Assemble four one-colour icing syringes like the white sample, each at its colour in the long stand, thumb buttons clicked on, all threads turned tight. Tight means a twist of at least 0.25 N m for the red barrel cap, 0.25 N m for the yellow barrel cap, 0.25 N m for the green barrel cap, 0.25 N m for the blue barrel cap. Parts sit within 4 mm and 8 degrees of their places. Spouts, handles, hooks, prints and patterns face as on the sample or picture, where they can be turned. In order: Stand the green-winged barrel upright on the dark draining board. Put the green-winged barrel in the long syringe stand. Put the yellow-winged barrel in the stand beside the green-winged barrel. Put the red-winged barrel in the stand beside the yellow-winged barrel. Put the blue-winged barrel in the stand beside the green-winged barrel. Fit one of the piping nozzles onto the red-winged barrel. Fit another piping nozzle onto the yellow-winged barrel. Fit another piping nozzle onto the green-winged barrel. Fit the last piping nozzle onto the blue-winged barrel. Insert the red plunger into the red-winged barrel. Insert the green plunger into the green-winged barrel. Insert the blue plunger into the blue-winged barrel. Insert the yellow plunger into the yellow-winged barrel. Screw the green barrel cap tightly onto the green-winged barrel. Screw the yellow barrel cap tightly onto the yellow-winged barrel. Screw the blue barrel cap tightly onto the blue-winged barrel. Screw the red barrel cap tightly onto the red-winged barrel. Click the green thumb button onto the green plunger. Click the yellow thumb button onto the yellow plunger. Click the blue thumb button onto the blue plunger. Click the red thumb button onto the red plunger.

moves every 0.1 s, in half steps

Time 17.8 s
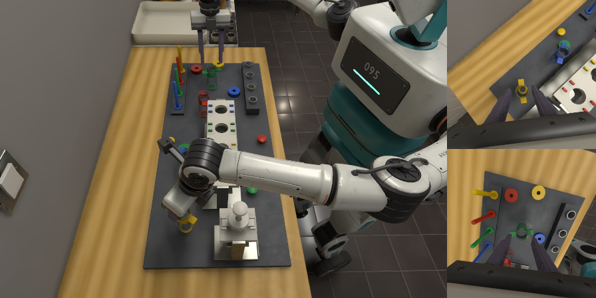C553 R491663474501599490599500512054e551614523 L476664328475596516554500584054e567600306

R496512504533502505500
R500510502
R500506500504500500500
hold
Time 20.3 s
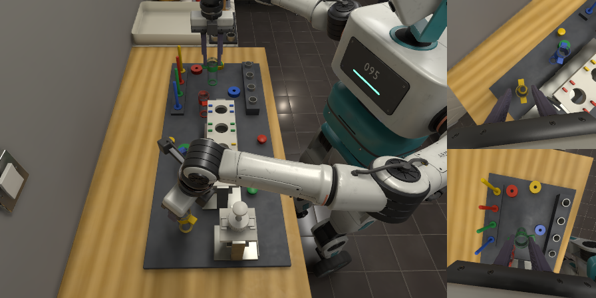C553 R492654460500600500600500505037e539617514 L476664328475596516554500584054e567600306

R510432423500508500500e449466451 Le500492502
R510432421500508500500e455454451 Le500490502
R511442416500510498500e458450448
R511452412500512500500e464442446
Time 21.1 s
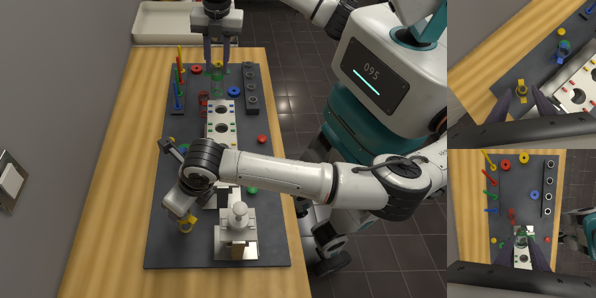C553 R497634421500600501599500488037e522593489 L476664328475596516554500584054e567599306

R511496398498512500500e488444429
R511500398498512502500
R511504398498512502500
R512506406498510500500
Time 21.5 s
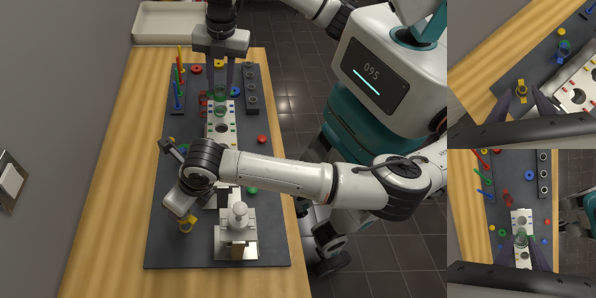C553 R499635399500600500598500479037e519585471 L476664328475596516554500584054e567599306

R507516435498508500500
R505526467
R501520488
hold
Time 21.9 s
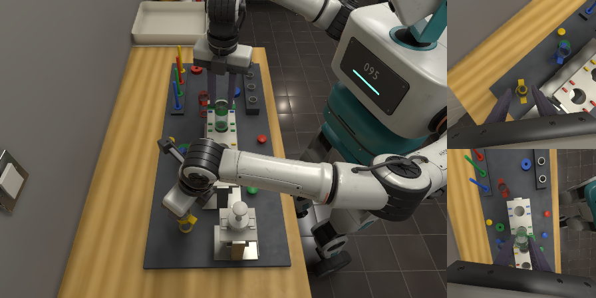C553 R500639392500600500597500476037e518586464 L476664328475596516554500584054e567599306

hold
R500500500
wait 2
R502510502
R502520502
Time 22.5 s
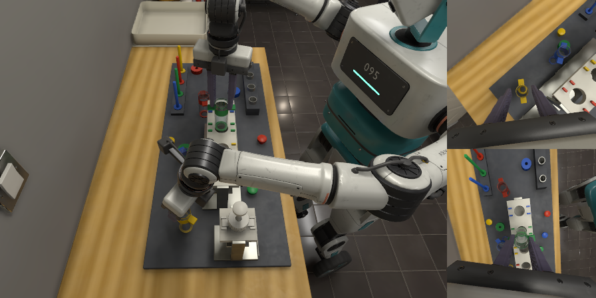C553 R500639392500600500597500477037e517586464 L476664328475596516554500584054e567599306

R500536502
R500548500
R500560500
R500562500
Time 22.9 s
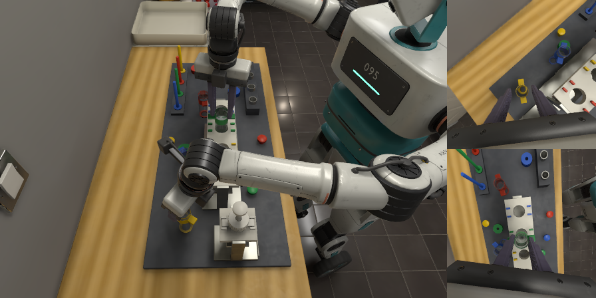C553 R500650392500600500597500476037e516591465 L476664328475596516554500584054e567599306

R500548500
R500530500
R500522500
R500516500
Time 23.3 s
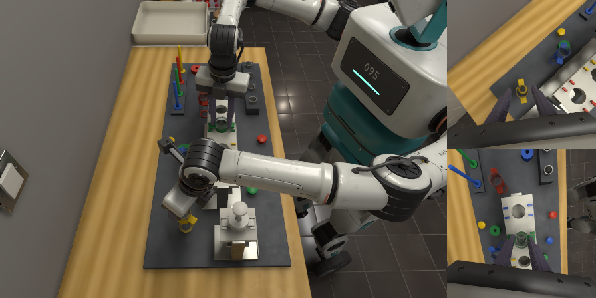C553 R500658392500600500597500477037e515595466 L476664328475596516554500584054e567599306

R500508500
R500502500
hold
hold
R500500500500500500514 L502516500
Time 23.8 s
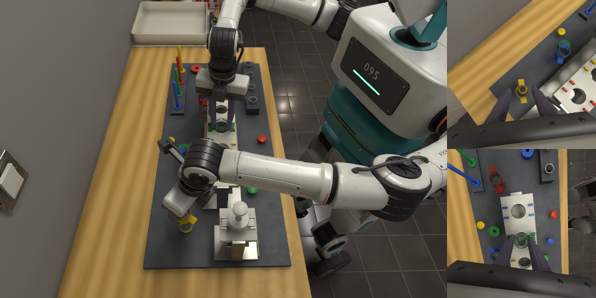C553 R500659392500600500597500476037e515595466 L476664328475596516554500584054e567599306

L502532500
L502538500
L500534502
L500518502
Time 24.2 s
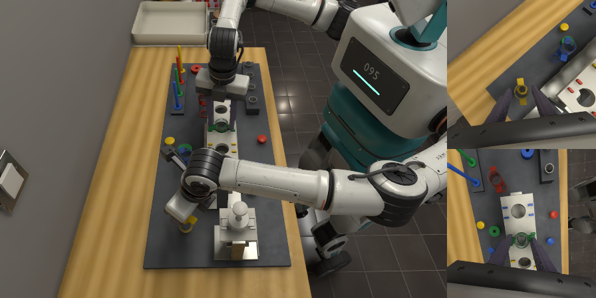C553 R500659392500600500597500476051e515595466 L477671328475596516554500584054e567603305

hold
L500500500
L500500500500500500478
hold
L500500500
hold
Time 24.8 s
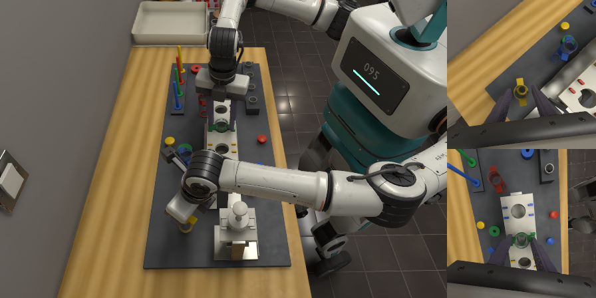C553 R500659392500600500597500476051e515595466 L477672328475596516554500584048e567603305

hold
hold
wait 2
R500478502e504482500 L502480502
R497458512500500500503 L503454506
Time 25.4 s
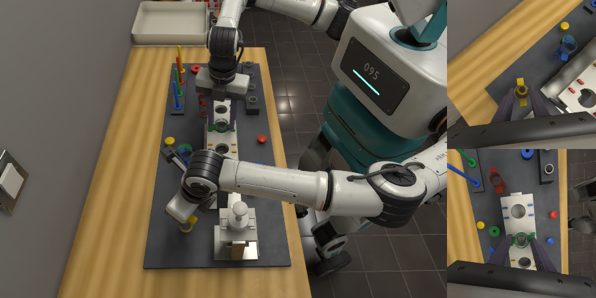C553 R500657392500600500597500476051e515594466 L477671328475596516554500584037e568602305

R487462546500490500500 L508424515500494500500
R474478581500480500500 L513408527500488500500
R468488600500476500500 L518400532500488500500
R467492604502476500500 L520400536500488500500
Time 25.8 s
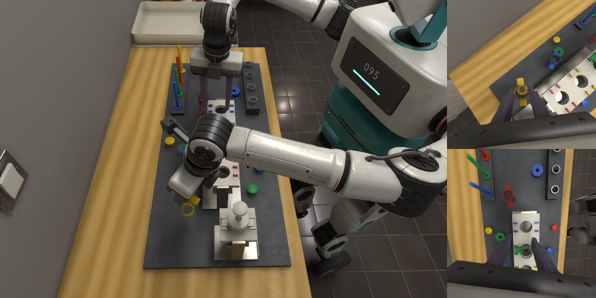C553 R496651407499600499599500488054e518593479 L479652333474595514549500587037e570592305

R467496602502476500500 L522406540500484500500
R467496602502476500500 L525418550500480498500
R469496602502476500500 L535448567500474498500
R470496598500476500500e532510559 L543480580500470500500
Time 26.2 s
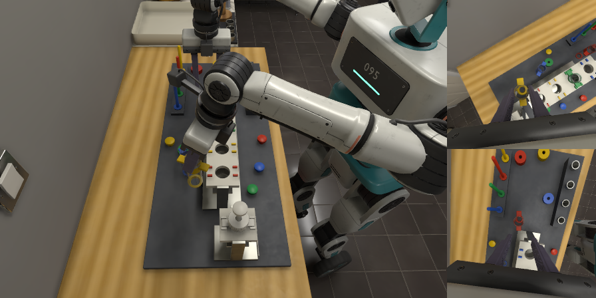C553 R489650430500600500600500507054e524597494 L485635344472596510534500594037e572581308

R474498577500482500500e527504543 L547498585502466500500
R484498554502488500500 L548502589502464500500
R491498527 L548504589502464498500
R497498508502498500500 L545508584500466498500
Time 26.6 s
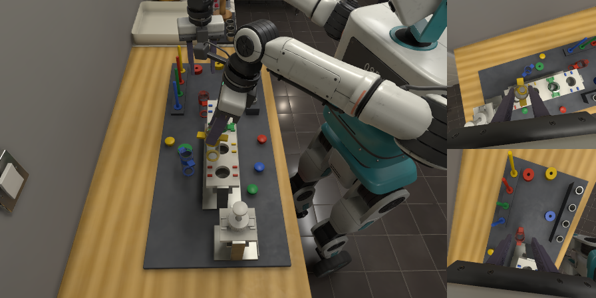C553 R485650442500600500599500517054e529598501 L496635364471596502509500600037e574573314

L532518557500476500500
L517526528502488500500
L505518510
hold
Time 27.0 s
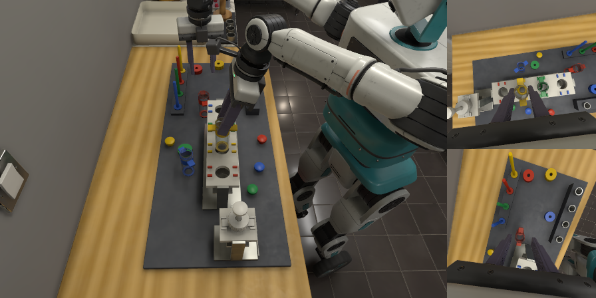C553 R485650442500600500599500517054e529598501 L500639372471596499497500600037e573572319

hold
hold
L500500500
hold
hold
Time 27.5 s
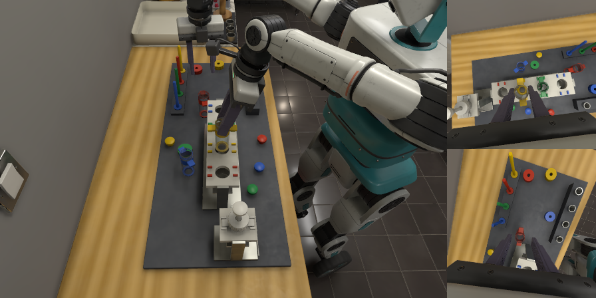C553 R485650442500600500599500517054e529598501 L500639372471596500497500600037e573572319

L502508500
L502520500
L500536498
L498550498
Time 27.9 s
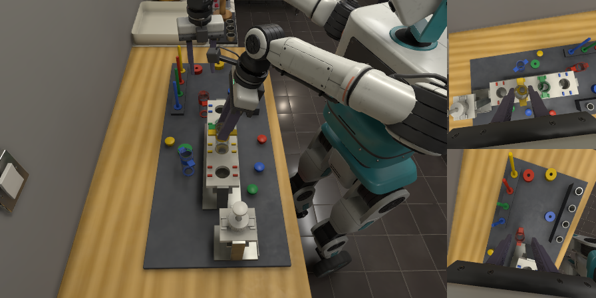C553 R485650442500600500599500517054e529598501 L500645372471596499497500600037e572573318

L500560500e492516499
L500562500
R500500500 L500548500
L502532500
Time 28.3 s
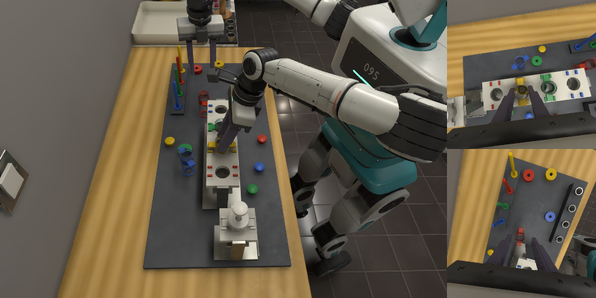C553 R484650442500600500599500517054e529598501 L500656372471596500497500600037e570577318

L500520500
L500516500
hold
L500502500
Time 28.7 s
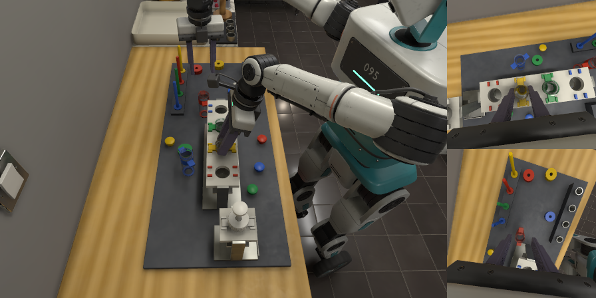C553 R485650442500600500599500517054e529598501 L500659372471596500497500600037e569579318

hold
L500500500
L500500500500500500513
hold
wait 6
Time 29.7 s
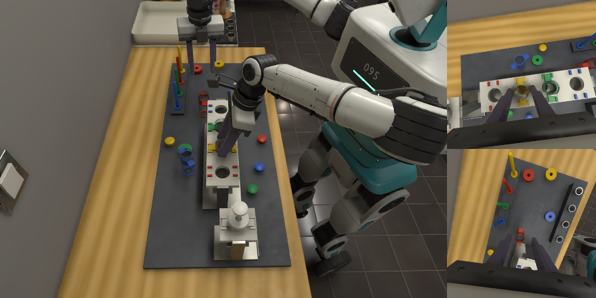C553 R485650442500600500599500517054e529598501 L500659372471596499497500600050e569579318

R501514492 L500480500
R500532484 L501458494500498500500
R502550478 L509446467500490496500
R501560474 L516446438501482494500
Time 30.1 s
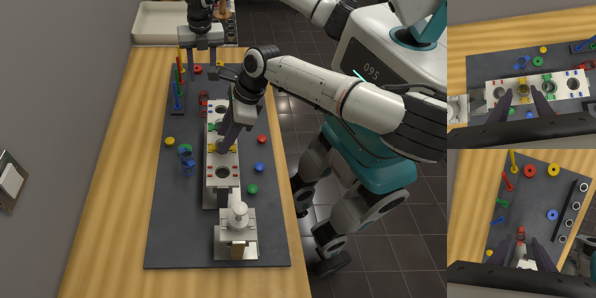C553 R485656439500600500599500517054e527600500 L501652369472596498494500600050e571576316

R502554480 L519450417503476492500
R501538490 L523458409503474490500
R500520496 L524462407501472490500
L524464407501472490500
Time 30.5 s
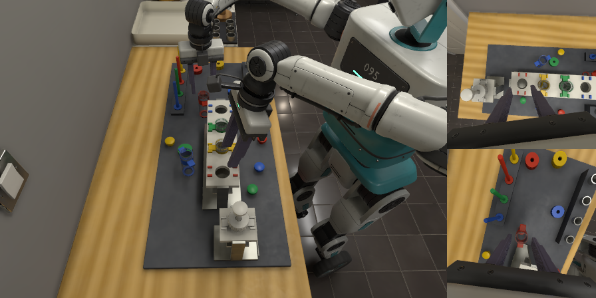C553 R485665436500600500599500517054e526603498 L506642350478598496475499597050e579572306

L524466407501472490500e533486468
L524470405501472490500
L524480405503472490500
L524492405505472489500
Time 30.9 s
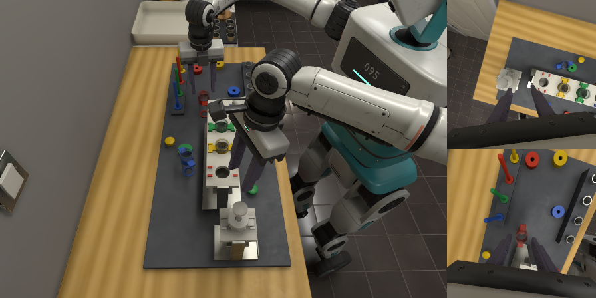C553 R485665436500600500599500517054e526602498 L511635329487599494455499589050e587571298

R500500500 L524500403505470489500
L526502403505470491500
L526508403505470491500
L524520407505470491500
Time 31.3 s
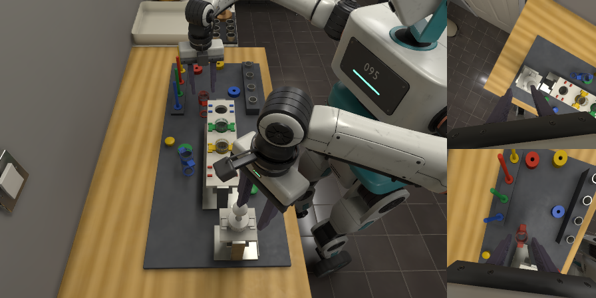C553 R485665436500600500599500517054e526602499 L517636308495600497436499577050e593574290

L520544419505476491500
L515560436503482494500e512524477
L509558457502488498500
L507540473500492500500
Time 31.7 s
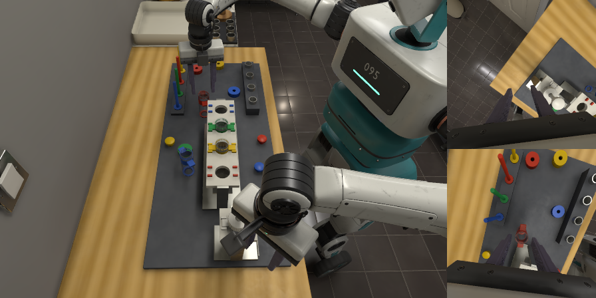C553 R485665436500600500599500517054e526602499 L520647294499600500425499566050e595580284

L505522487500496498500
L500506496
L498500500
hold
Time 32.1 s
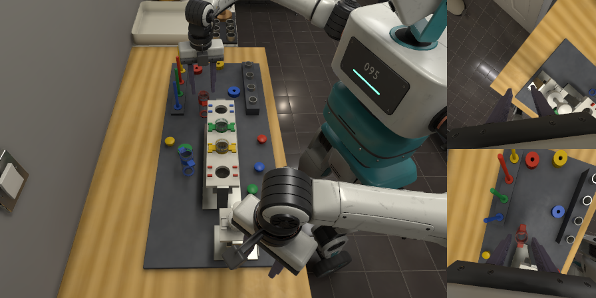C553 R485665436500600500599500517054e526602499 L521650292500600500424500565050e595581284

R500502500
R500516500
R500530500
R500536500
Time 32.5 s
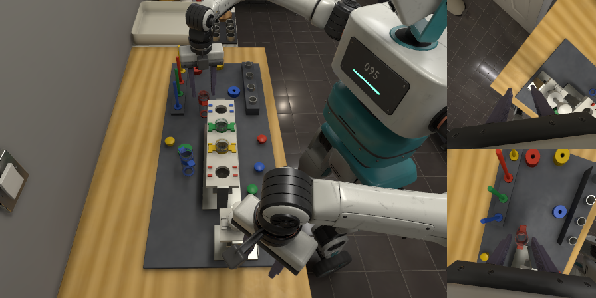C553 R485669436500600500599500517054e526603499 L521650292500600500424500565050e595581284

R500532500
R500518500
hold
R500502502
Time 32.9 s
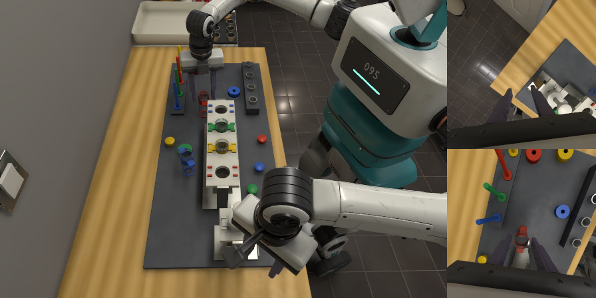C553 R485673436500600500599500517054e526605499 L521650292500600500424500565050e595581284

R500500502500500500478
R500500500
hold
hold
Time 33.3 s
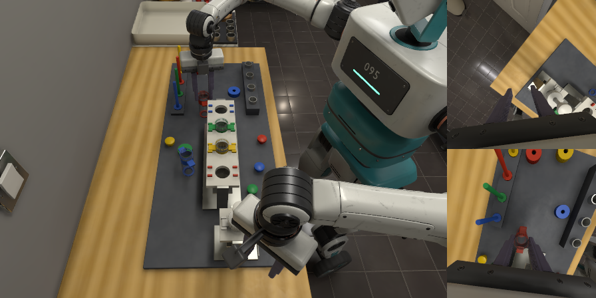C553 R485673436500600500599500517037e526605499 L521650292500600500424500565050e595581284

hold
hold
R500478500
R500450500
R500420496500498500500
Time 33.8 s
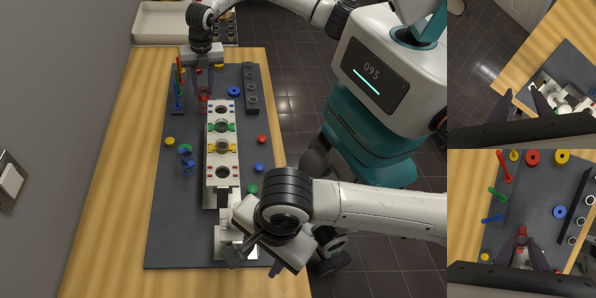C553 R485665436500600500599500517037e526604499 L521650292500600500424500565050e595581284

R501400492500496500500e499460488
R504394483500492500500e496454478
R507396471500486500500
R509410449500476500500
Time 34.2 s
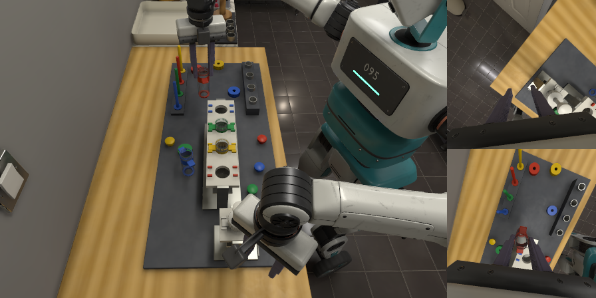C553 R486643431500600500597500526037e525595494 L521650292500600500424500565050e595581284

R512428428500466500500
R519452412500456500500
R521470399500450500500e477470418
R521480393500448500500e485464415
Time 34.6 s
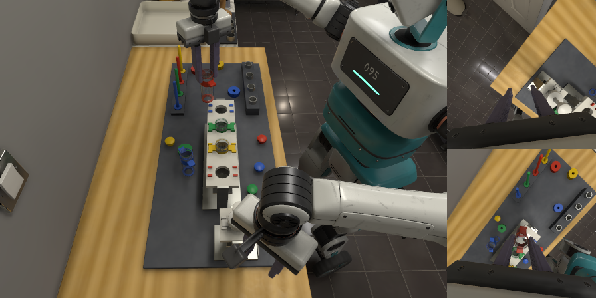C553 R490633411500600500582499557037e520588479 L521650292500600500424500565050e595581284

R521484393500448500500e491466412
R521490393498448500500e492480410
R521494391498448502500
R521498391498448502500
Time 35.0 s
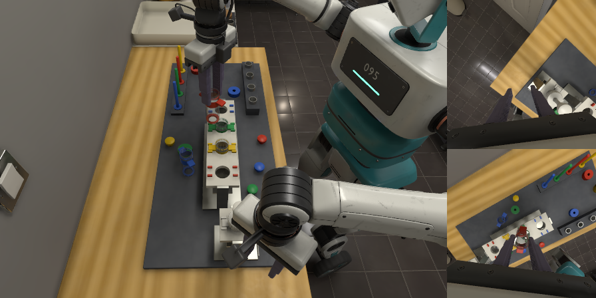C553 R495631387500600500553500585037e518583458 L521650292500600500424500565050e595581284

R521500393500448500500
R521500393500448500500
R521502393498448500500
R521516397498450502500
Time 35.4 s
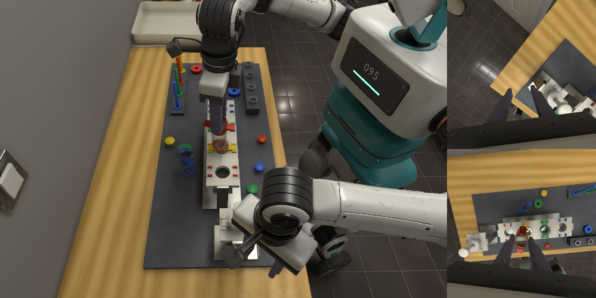C553 R499631364500600501517499599037e521583435 L521650292500600500424500565050e595581284

R519530410498456502500
R510538443498470500500
R503540474498486500500
R499526492
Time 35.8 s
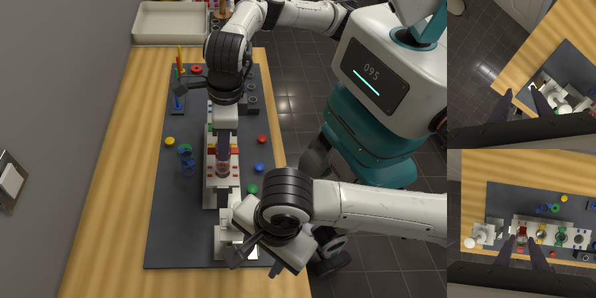C553 R501640353500600500498500600037e525587423 L521650292500600500424500565050e595581284

hold
R500500500
hold
hold
R500510500
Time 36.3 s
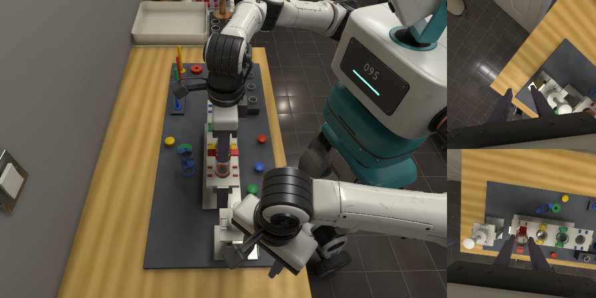C553 R501640353500600500498500600037e524588423 L521650292500600500424500565050e595581284

R500520500
R500536500
R500550500
R500560500
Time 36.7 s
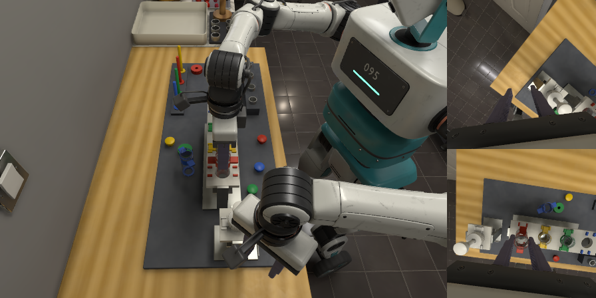C553 R501649353500600500498500600037e522592424 L521650292500600500424500565050e595581284

R500560500
R502548502
R500530500
R500520500
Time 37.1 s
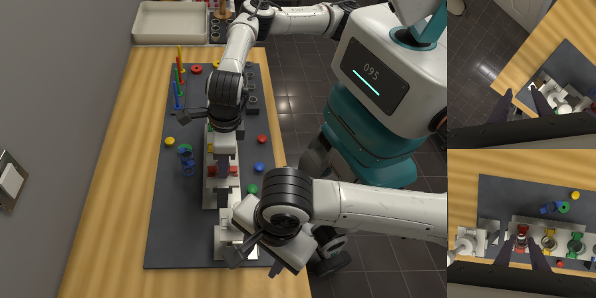C553 R501658353500600500498500600037e521597425 L521650292500600500424500565050e595581284

R500516500
R500510500
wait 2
R500500500500500500513
hold
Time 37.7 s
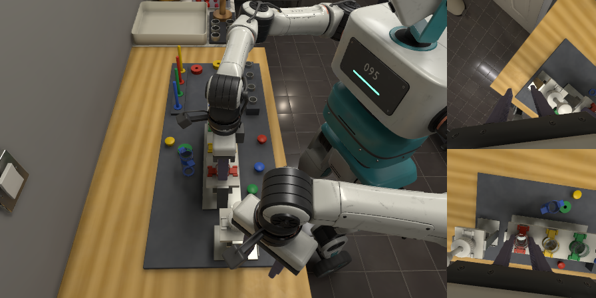C553 R501660353500600500498500600037e520598425 L521650292500600500424500565050e595581284

hold
hold
hold
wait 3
R500478500
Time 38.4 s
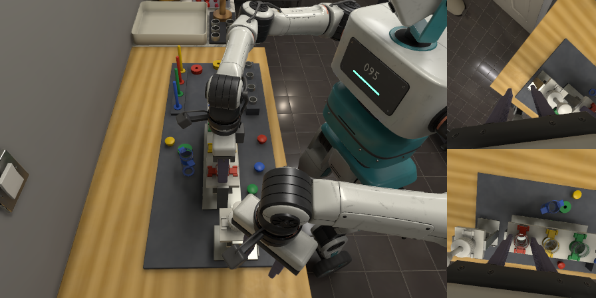C553 R501660353500600500498500600050e520598426 L521650292500600500424500565050e595581284

R496460504500504500504
R478458518500526500500
R457468533500550500500
R442482544500564500500e493486525
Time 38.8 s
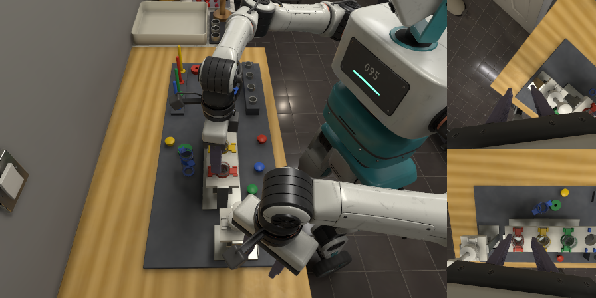C553 R497652356500600500517500599054e520594427 L521650292500600500424500565050e595581284

R435496549500572500500e491494527
R433508551500574500500e491500525
R435520551500572500500
R439536547500568500500
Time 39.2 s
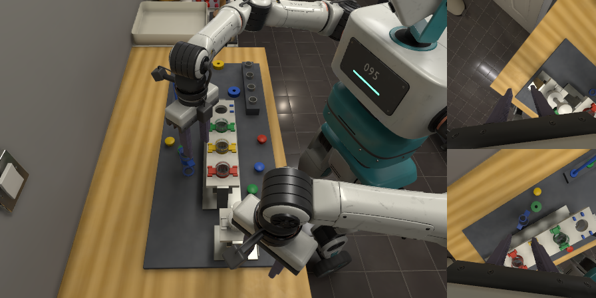C553 R483653367500600500566500575054e518594433 L521650292500600500424500565050e595581284

R448550540500558500500
R468552523500534500500
R489544507
R500526500
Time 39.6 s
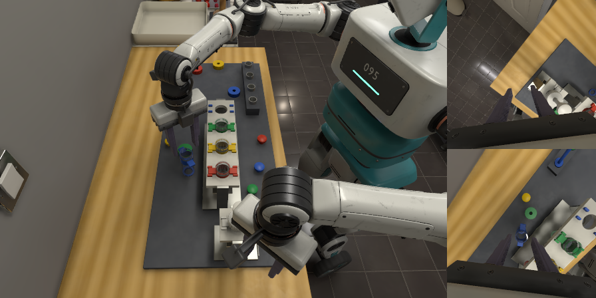C553 R475664373501600500585500553054e516599436 L521650292500600500424500565050e595581284

R500508500500500502500
hold
hold
hold
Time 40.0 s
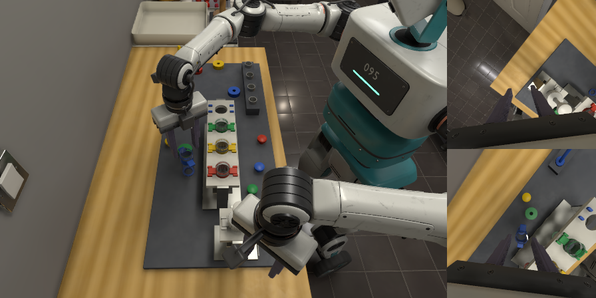C553 R475665373500600500585500553054e516600436 L521650292500600500424500565050e595581284

R500516500
R500532500
R500538500
R500532500
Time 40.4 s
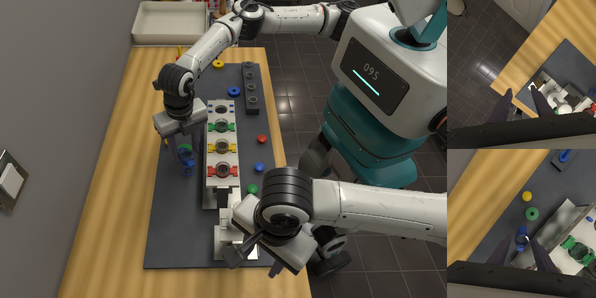C553 R475671373500600500585500553054e516602436 L521650292500600500424500565050e595581284

R500518500
R500506502
hold
R500500500500500500478
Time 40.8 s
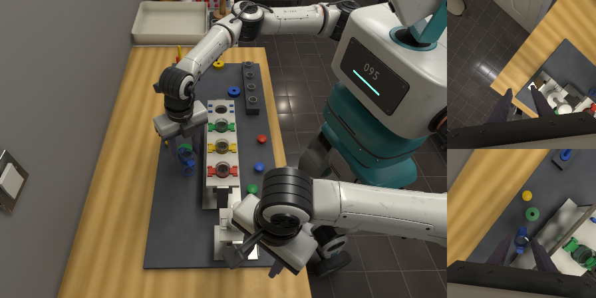C553 R475673373500600500585500553054e515604437 L521650292500600500424500565050e595581284

hold
hold
hold
hold
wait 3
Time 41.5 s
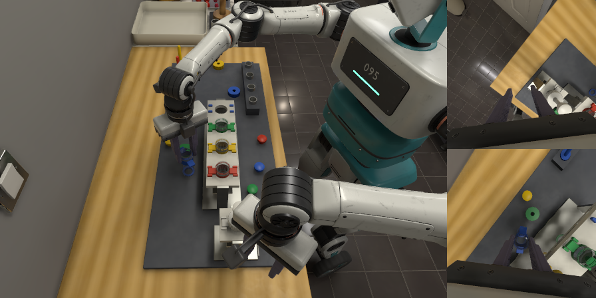C553 R475673373500600500585500553037e516604437 L521650292500600500424500565050e595581284

R502480502
R505454506500496500500
R510426515500488500500
R517408524500480498500
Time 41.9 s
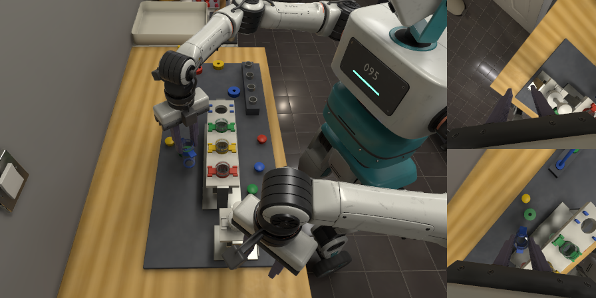C553 R477661375500600500581501559037e516599439 L521650292500600500424500565050e595581284

R519400530500476498500
R522402534500474500500
R524408536502472500500
R526416539502470500500
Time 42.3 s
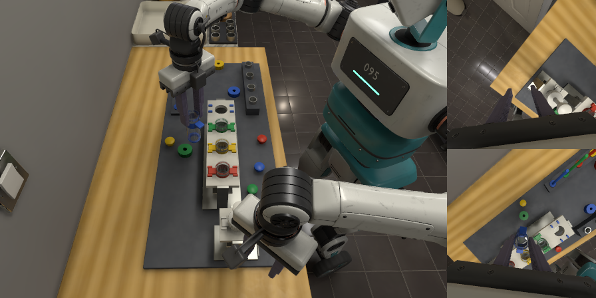C553 R481640383499600500567501574037e517589447 L521650292500600500424500565050e595581284

R529436543502468498500
R531456547500466498500
R531474547500464498500
R531486545500464500500
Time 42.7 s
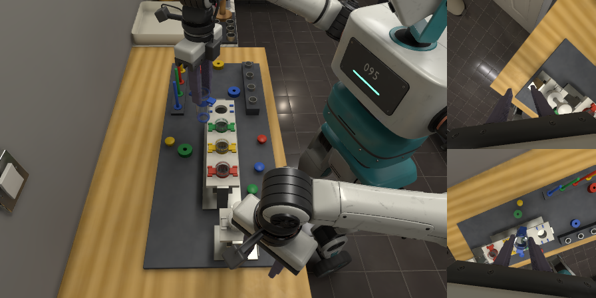C553 R488631393500600499545501589037e518585458 L521650292500600500424500565050e595581284

R529496545502464500500e506496552
R529500545502464498500e509490551
R529504545502464498500e512490553
R531510545500464498500e510500553
